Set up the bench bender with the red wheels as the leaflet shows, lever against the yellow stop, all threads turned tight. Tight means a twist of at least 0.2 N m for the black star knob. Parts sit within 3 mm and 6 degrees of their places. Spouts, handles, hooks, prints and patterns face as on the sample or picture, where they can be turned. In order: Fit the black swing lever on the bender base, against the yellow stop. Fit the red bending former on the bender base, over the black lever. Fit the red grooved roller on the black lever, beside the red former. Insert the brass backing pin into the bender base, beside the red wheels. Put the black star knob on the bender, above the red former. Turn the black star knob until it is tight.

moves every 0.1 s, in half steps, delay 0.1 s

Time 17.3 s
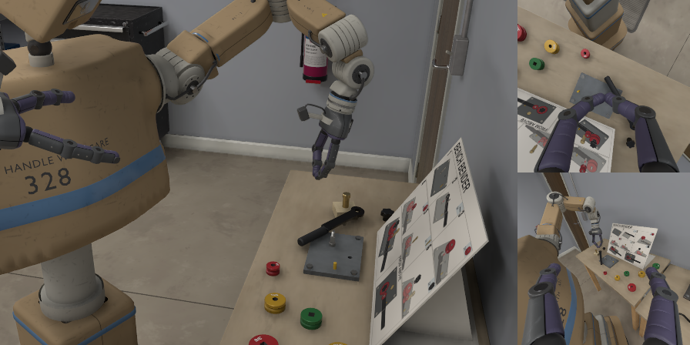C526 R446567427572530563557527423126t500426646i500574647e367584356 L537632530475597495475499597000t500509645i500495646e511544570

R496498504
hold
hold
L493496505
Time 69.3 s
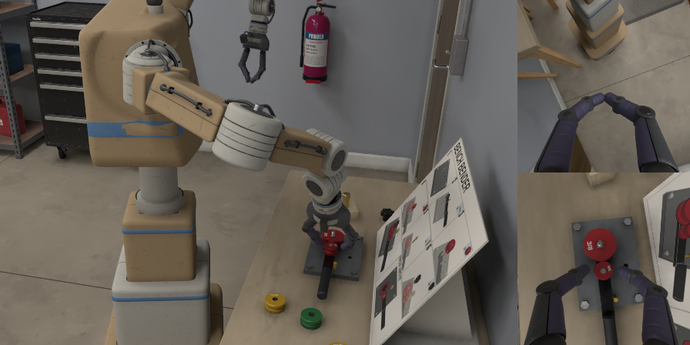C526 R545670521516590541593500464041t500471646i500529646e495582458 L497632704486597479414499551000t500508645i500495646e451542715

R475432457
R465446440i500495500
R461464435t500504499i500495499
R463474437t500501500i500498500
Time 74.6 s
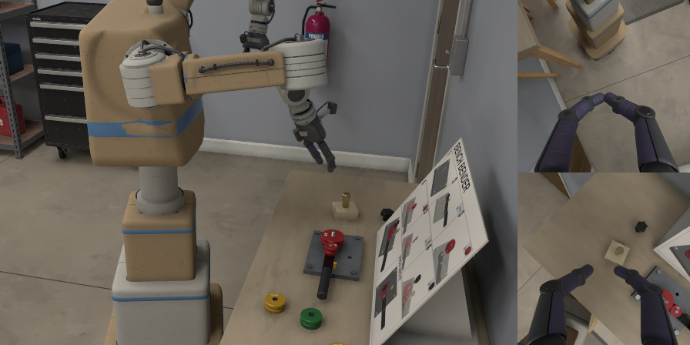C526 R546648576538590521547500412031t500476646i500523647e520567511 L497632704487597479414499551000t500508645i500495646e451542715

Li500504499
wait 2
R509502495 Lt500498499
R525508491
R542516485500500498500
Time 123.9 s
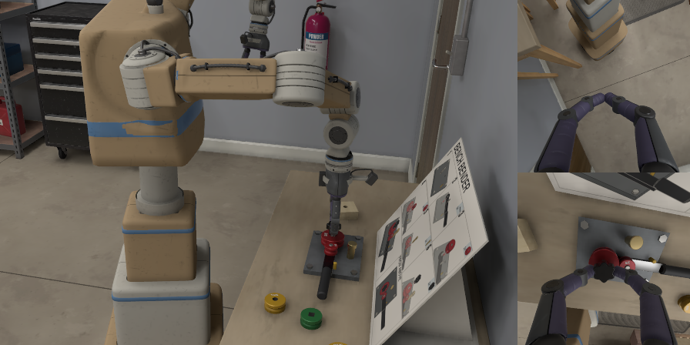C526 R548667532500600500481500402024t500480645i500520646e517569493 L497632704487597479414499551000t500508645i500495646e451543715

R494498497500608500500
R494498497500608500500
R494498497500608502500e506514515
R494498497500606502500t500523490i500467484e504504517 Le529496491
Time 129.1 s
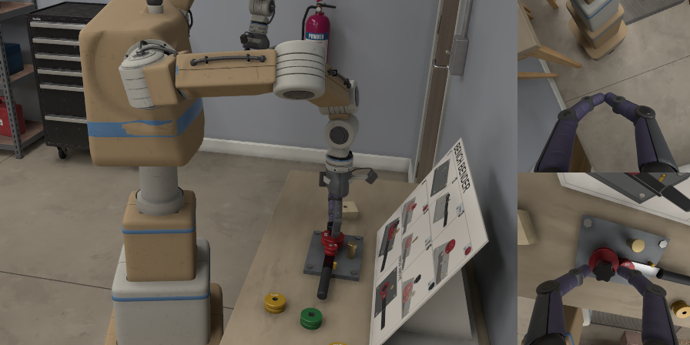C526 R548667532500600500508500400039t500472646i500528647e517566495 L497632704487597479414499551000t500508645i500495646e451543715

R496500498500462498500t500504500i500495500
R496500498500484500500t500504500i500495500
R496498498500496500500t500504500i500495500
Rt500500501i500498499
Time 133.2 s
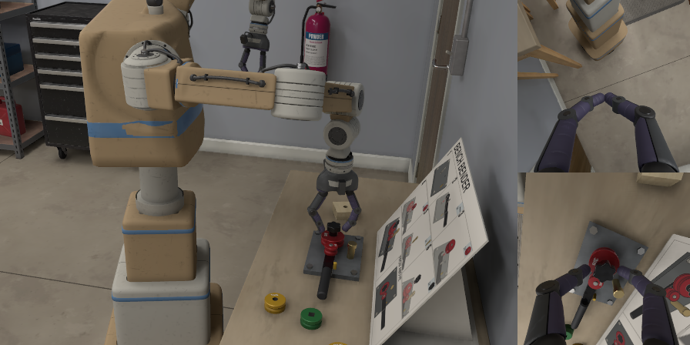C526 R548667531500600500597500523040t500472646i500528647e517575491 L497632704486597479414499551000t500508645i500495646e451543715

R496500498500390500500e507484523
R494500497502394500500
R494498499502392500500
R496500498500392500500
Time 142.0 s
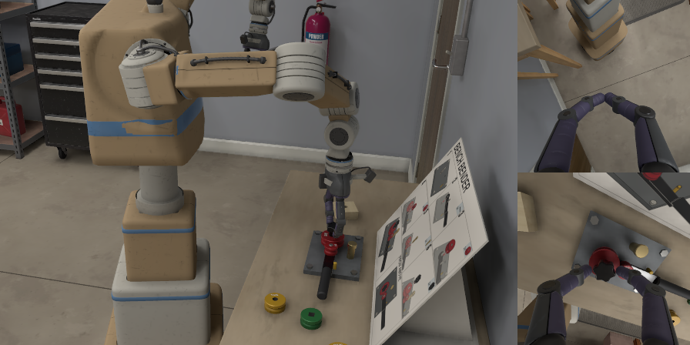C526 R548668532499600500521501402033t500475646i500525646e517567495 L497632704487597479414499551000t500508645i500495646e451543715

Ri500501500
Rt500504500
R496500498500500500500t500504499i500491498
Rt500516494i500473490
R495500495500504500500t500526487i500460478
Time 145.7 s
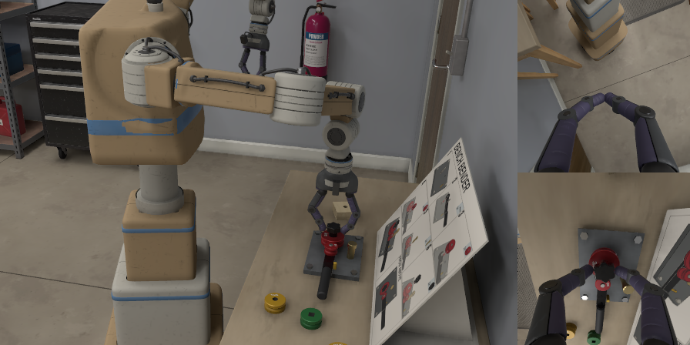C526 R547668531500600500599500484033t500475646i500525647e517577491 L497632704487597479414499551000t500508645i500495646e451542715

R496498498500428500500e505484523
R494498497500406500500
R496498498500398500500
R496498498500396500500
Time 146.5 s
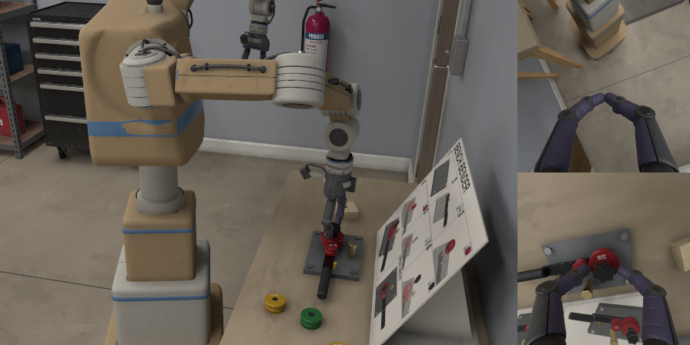C526 R548668531499600500534500594040t500472646i500528647e517570493 L497632704487597479414499551000t500508645i500495646e451542715

R494498497500396498500
R496500496500396500500e504500517
R496500498500394500500e504508515
R496500498500396500500
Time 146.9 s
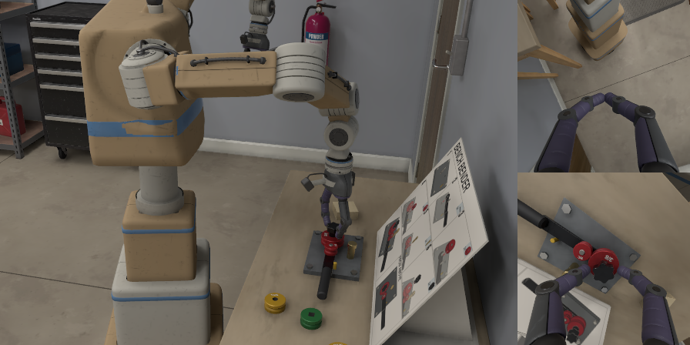C526 R548668531500600500456499590040t500472646i500528647e517567494 L497632704487597479414499551000t500508645i500495646e451543715

R494498497500396500500e506510519
R494498497500398500500t500505501i500495500
R494500497500422498500t500509501
R496500498500448498500t500504500i500495500e504510515
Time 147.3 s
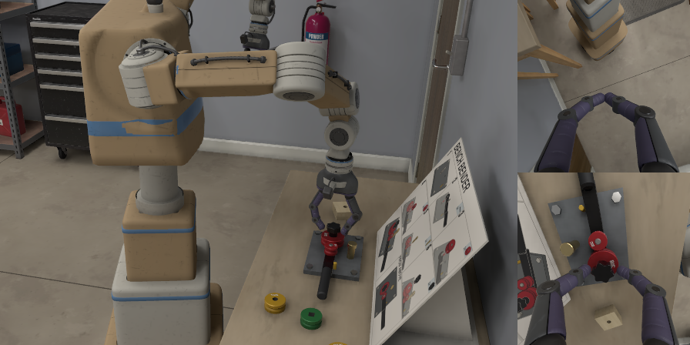C526 R548668532499600500406499535036t500474646i500526647e517567495 L497632704487597479414499551000t500508645i500495646e451542715

R496500498500474500500t500500499i500495500
Rt500503499i500499499
Rt500510498i500490497
Rt500521493i500475489
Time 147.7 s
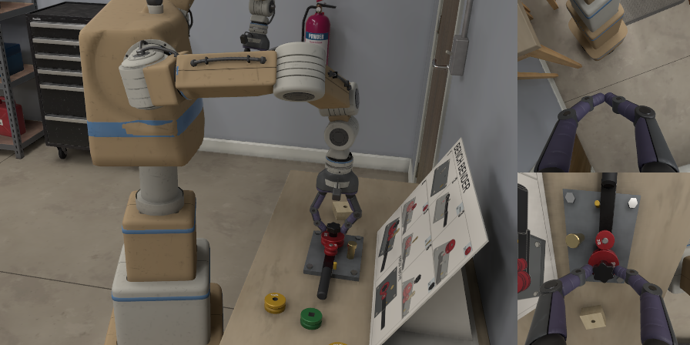C526 R548668532500600500402500519029t500477646i500522646e517567495 L497632704487597479414499551000t500508645i500495646e451543715

R494500497500504500500t500529486i500461479
R494498497500522500500
R494498497500544500500t500526488i500465482
R494498497500572500500t500525489i500467484
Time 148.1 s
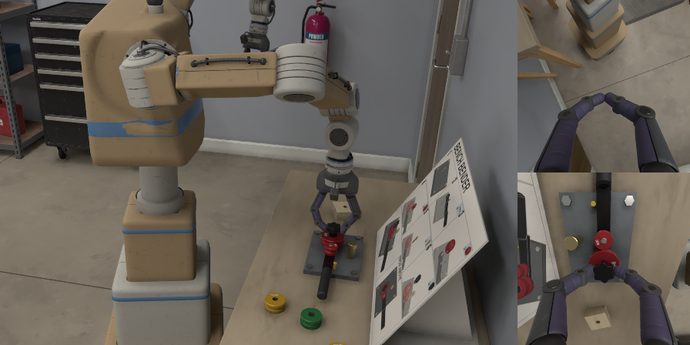C526 R548668531500600500405500530024t500480645i500520646e517567495 L497632704487597479414499551000t500508645i500495646e451543715

R492498497500594500500t500523490i500468485
R494498497500606502500i500469485
R494498499500606502500i500470486
R494498499500606500500t500522491e505520511
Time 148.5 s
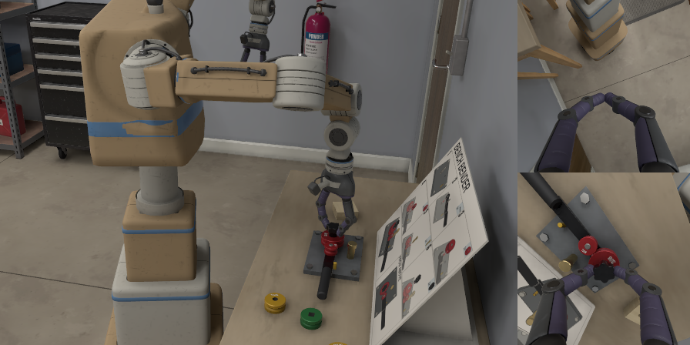C526 R548668531499600500447500585024t500480646i500521646e517571493 L497632704487597479414499551000t500508645i500495646e451543715

R494498497500604500500
R494498497500604500500
R494498497500604500500e505512513
R494498497500604500500t500521491i500471487
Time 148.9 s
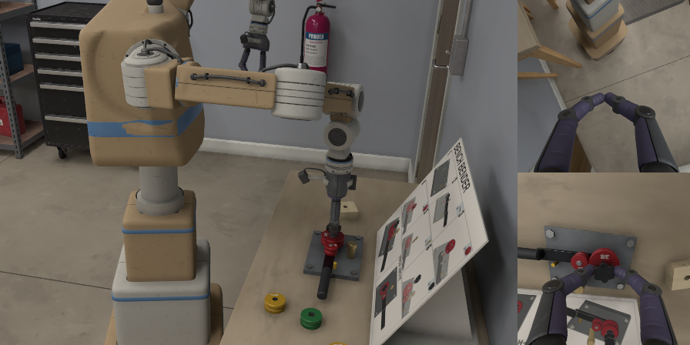C526 R548668531500600500523500597024t500480646i500521646e517575491 L497632704487597479414499551000t500508645i500495646e451543715

R494498499500606500500e504498519
R494498499500606500500
R494498497500608500500e504502517
R494498497502604500500
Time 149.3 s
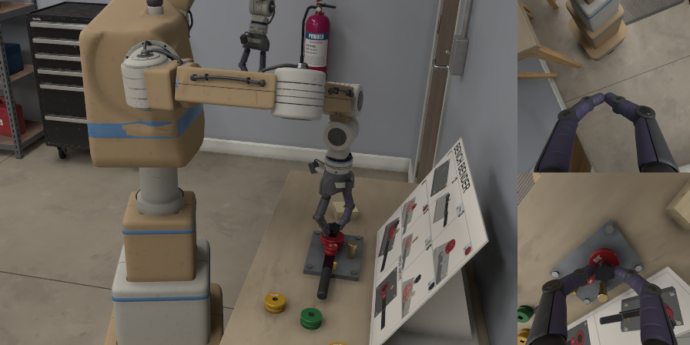C526 R548668532500600500586500551024t500480646i500521646e517575491 L497632704486597479414499551000t500508645i500495646e451543715

R494498497500602500500t500516494i500478491e506512515
R494498497500578502500t500506498i500492498
R494498497500552500500t500499500i500501500
R494498497500526500500t500497500i500503500
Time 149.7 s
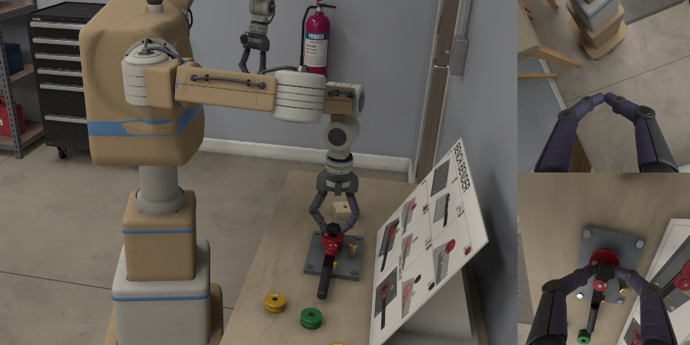C526 R548668532500600500599500488026t500479646i500522646e517576491 L497632704487597479414499551000t500508645i500495646e451542715

R494500497500504500500t500495500i500504500
R494500497500480500500t500494500i500505500
R494500497500456500500
R496498498500428500500i500502500
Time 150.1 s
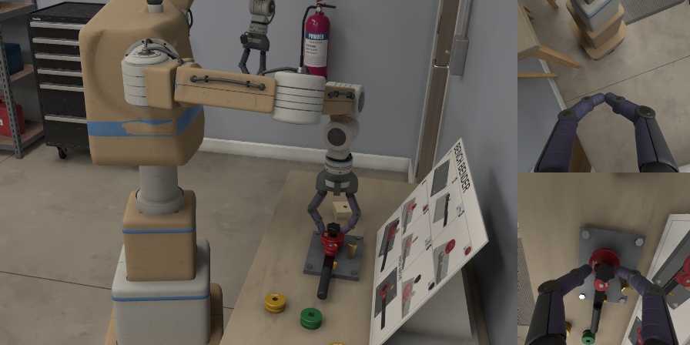C526 R548668531500600500600500492037t500473646i500527646e517577491 L497632704487597479414499551000t500508645i500495646e451542715

R496498498502404500500
R496500498502396500500e505482523
R494500497500394498500
R496498498500390498500
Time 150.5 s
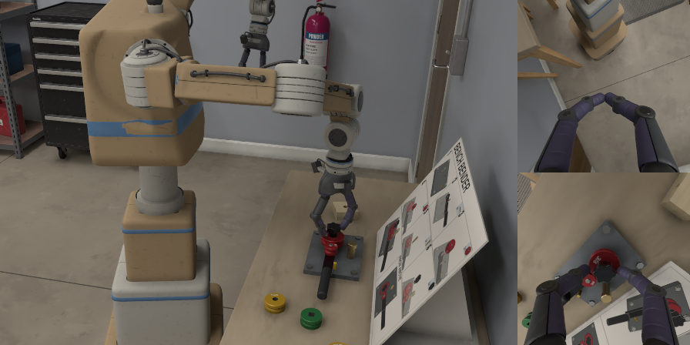C526 R548668532500600500580500560040t500471646i500528646e517574492 L497632704487597479414499551000t500508645i500495646e451542715

R496498498500394500500
R496498498500392500500
R494498499500392500500e505484525
R494500497500392500500
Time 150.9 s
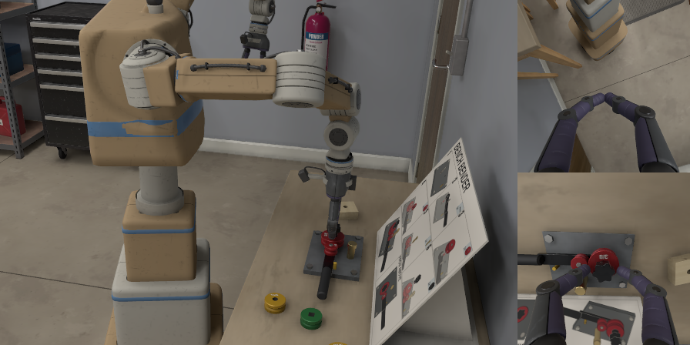C526 R548668532500600500512500599040t500471646i500528646e517570493 L497632704487597479414499551000t500508645i500495646e451543715

R496500498500394500500
R496500498500392498500e504506515
R494498497500392498500
R495500495500390500500e505514511
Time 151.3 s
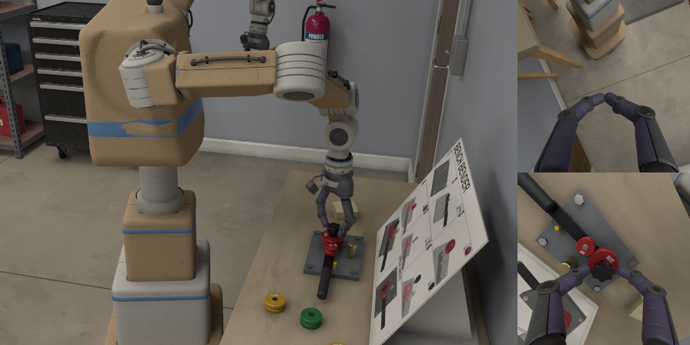C526 R548668532500600500437500577040t500471646i500528646e517567495 L497632704487597479414499551000t500508645i500495646e451543715

R496500498500392500500
R494500497500394500500e505510513
R496498498500390500500
R494500497500392500500e505508513
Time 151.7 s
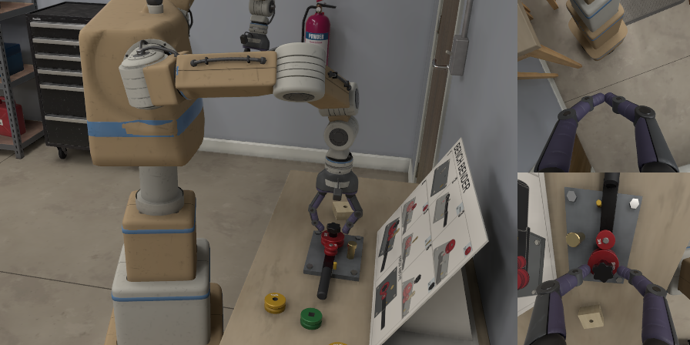C526 R547668532500600500400500506040t500471646i500528646e517567495 L497632704487597479414499551000t500508645i500495646e451543715

R496498498500392498500e505512513
R495500495500394500500
R496500498500392500500e504506515
R496500498500394498500
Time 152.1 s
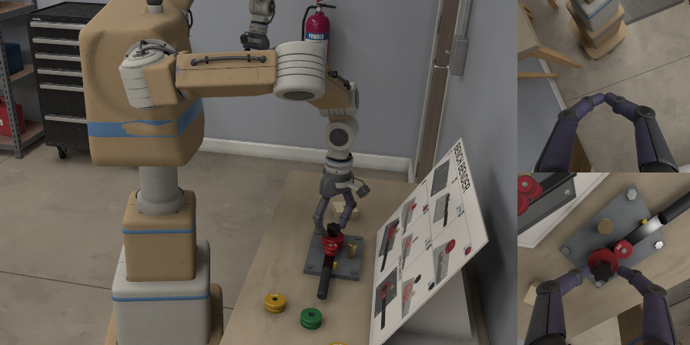C526 R548668531500600500427500431040t500471646i500528646e517566495 L497632704487597479414499551000t500508645i500495646e451543715

R494500497500392500500e505516509
R496498498500392500500
R495500495500398500500t500505500i500495500e505508513
R496498498502420500500
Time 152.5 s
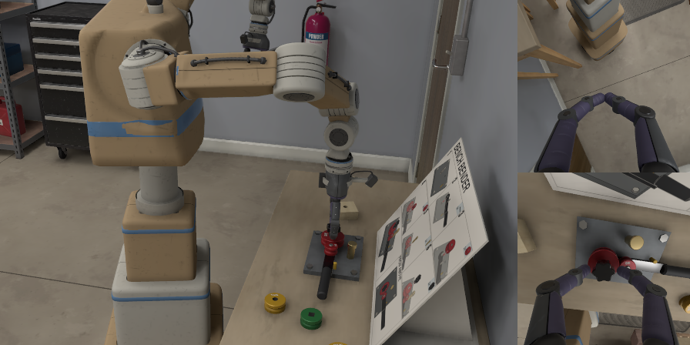C526 R548668531500600500499500400039t500472646i500528646e517567495 L497632704487597479414499551000t500508645i500495646e451542715

R496500498500448500500t500505500
R496500498500476498500t500505500i500496500
R494500497500492500500t500505500i500495500
Rt500505499i500493498
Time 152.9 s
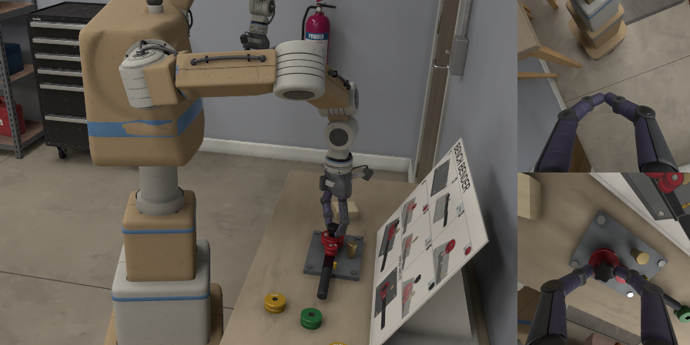C526 R548668532500600500532500405029t500478646i500523647e517566495 L497632704487597479414499551000t500508645i500495646e451543715

Rt500516493i500475490
Rt500526487i500462480
Rt500524489i500465482
R494498497500512500500i500466484
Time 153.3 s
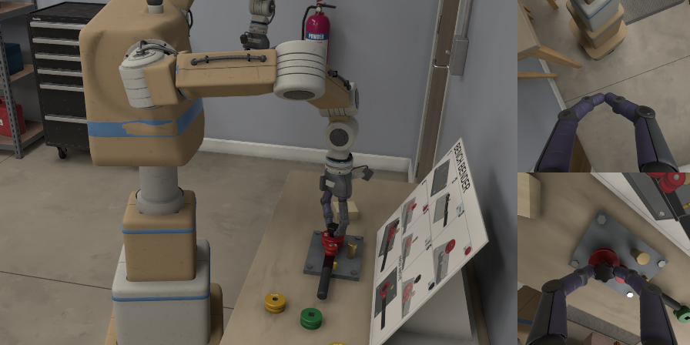C526 R548668532500600500533500405024t500480645i500521646e517566495 L497632704487597479414499551000t500508645i500495646e451543715

R494498497500532500500t500523490i500467484
R494498497500558500500t500522491
R494498497500586500500i500468485
R494498497500602500500
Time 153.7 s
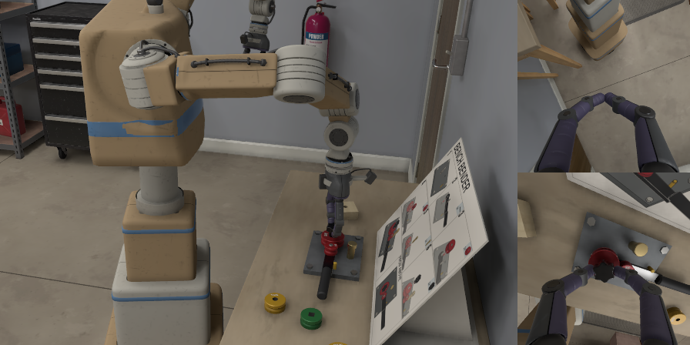C526 R548668532500600500501500400024t500480645i500521646e518568494 L497632704487597479414499551000t500508645i500495646e451543715

R494498497500608500500
R494498497500610500500t500522491i500469486
R494498497500608500500t500521491i500470486
R494498497500608502500
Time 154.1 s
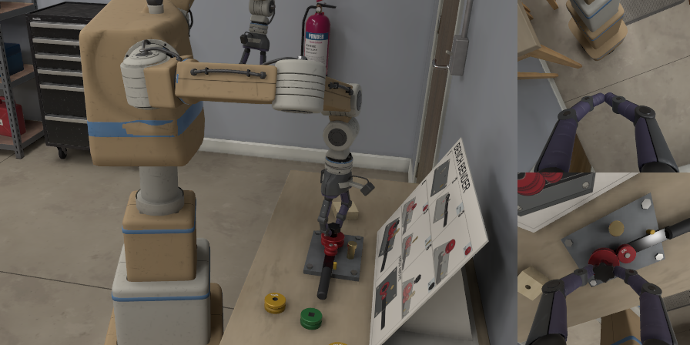C526 R548668532500600500428500430025t500479646i500521646e517572492 L497632704487597479414499551000t500508645i500495646e451543715

R494500497500610502500
R494498497500608500500e506506515
R494498497500610500500
R494498497500482500500e504508517 L494498497
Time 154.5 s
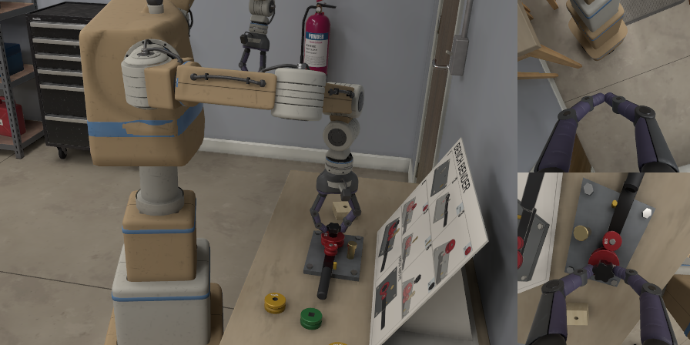C526 R548668532500600500400500504026t500479646i500521646e517575491 L497632704487597479414499551000t500508645i500495646e451543715

hold
hold
hold
hold
R494498497500506500500t500525489i500466483
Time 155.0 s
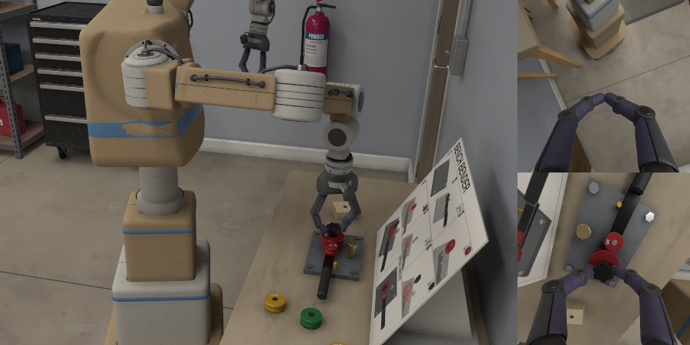C526 R548668532500600500401500486024t500479646i500520646e517576491 L497632704487597479414499551000t500508645i500495646e451543715

R494498497500514500500t500531484i500459476
R494498497500516500500t500532483i500458474e506496519
R494498497500516500500i500457474
R494498497500516500500
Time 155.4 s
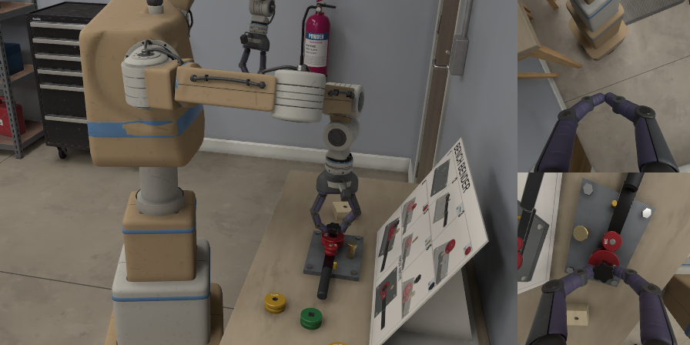C526 R548668532500600500400500495024t500479645i500520646e517576491 L497632704487597479414499551000t500508645i500495646e451543715

R494498497500518500500
R494498497500520500500
R494498497500518500500
R494498497500516500500
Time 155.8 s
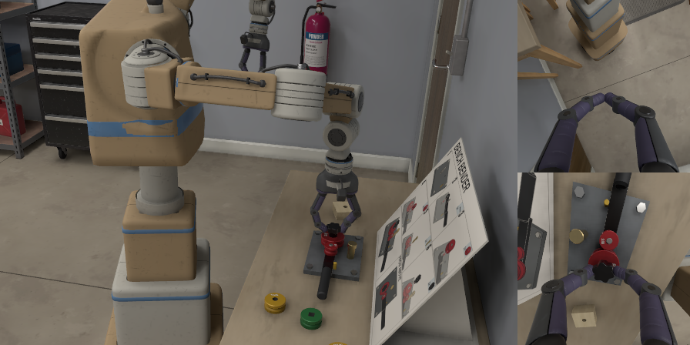C526 R548668532500600500400500507024t500479645i500520646e517576491 L497632704487597479414499551000t500508645i500495646e451543715

R494498497500512500500
R494498497500510500500
R494498497500500500500 L494498497
hold
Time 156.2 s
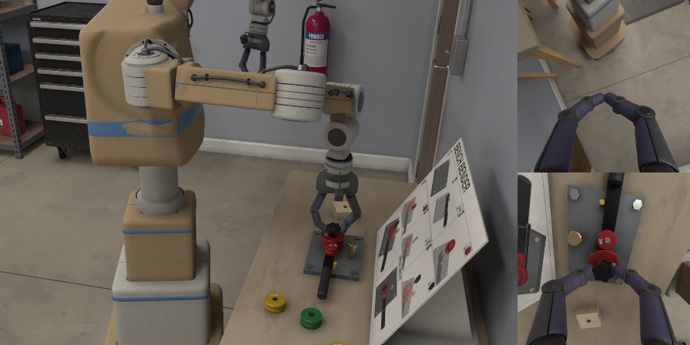C526 R548668532500600500401500512025t500479645i500520646e517576491 L497632704487597479414499551000t500508645i500495646e451543715

hold
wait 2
Rt500521491i500471487
Rt500504499i500495499
Rt500498500i500501500
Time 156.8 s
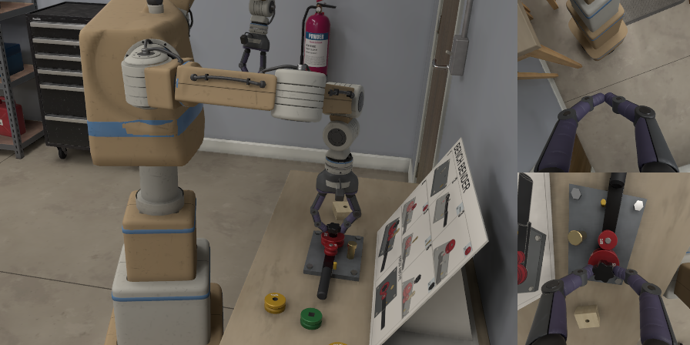C526 R548668532500600500400500510025t500479645i500520646e517576491 L497632704487597479414499551000t500508645i500495646e451543715

Rt500497500i500504500
Rt500493500i500508500
Rt500493500i500508500 Li500504499
R496500498
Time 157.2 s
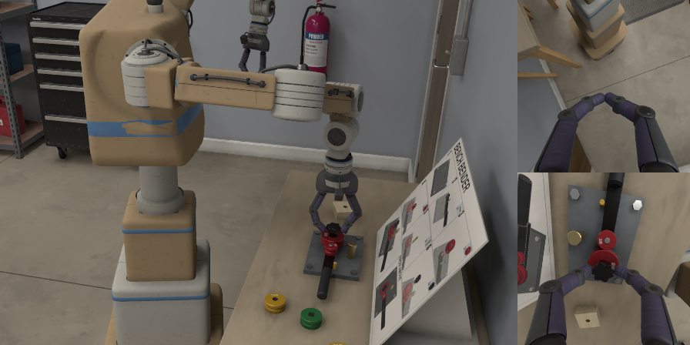C526 R548668532500600500401500511034t500474646i500524646e517576491 L497632704487597479414499551000t500508645i500495646e451543715

Rt500498500i500502500
R496492500
R494472497e505478513
R491450493504500496500e496458498
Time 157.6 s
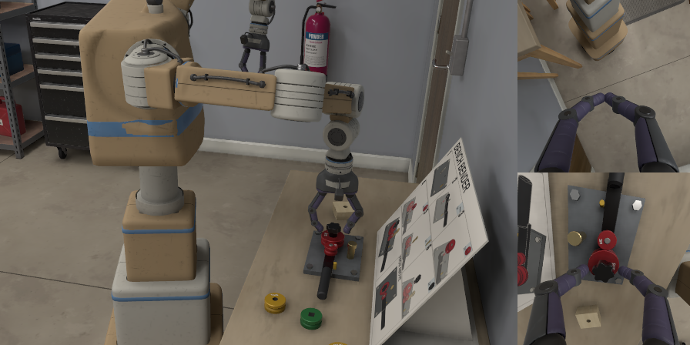C526 R548668532500600500401500512044t500469646i500530646e517576491 L497632704487597479414499551000t500508645i500495646e451543715

R484434484511498489500e481458455
R473432469518500486500t500498500i500503500
R465446458522500482500
R461460455524500481500t500498500
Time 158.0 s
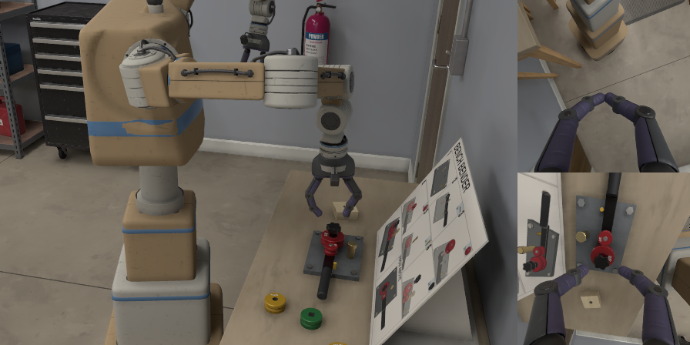C526 R545655529507599508401506512045t500469646i500530646e512567479 L497632704486597479414499551000t500508645i500495646e451543715

R461472453526500481500
R466480460524500483500
R471488470520500486500
R482494484513500489500
